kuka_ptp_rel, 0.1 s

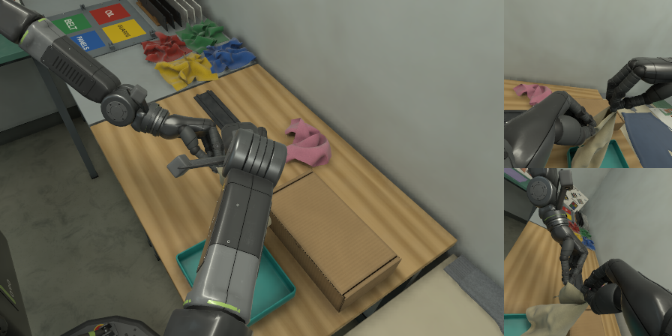R joints 129 40 -109 90 -45 49 154, 520 -82 292, 9 19 -98, 41 89 21, 0, tips 15 52 120, 21 56 125, 3 57 125, -13 52 122, -28 54 110. L joints 146 21 -146 114 156 16 47, 507 -27 249, 4 -84 -54, -100 -2 -3, 0, tips 15 -42 124, 21 -51 126, 4 -46 124, -13 -47 122, -27 -49 109. Torso joints 257. Base. Camera 286 -503 841, 35 55 -76, 84 -54 0

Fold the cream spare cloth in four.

L: PTP_REL {A1 0.02, A2 0.05, A3 0.03, A4 -0.06, A5 0.01, A6 -0.12, A7 -0.02}
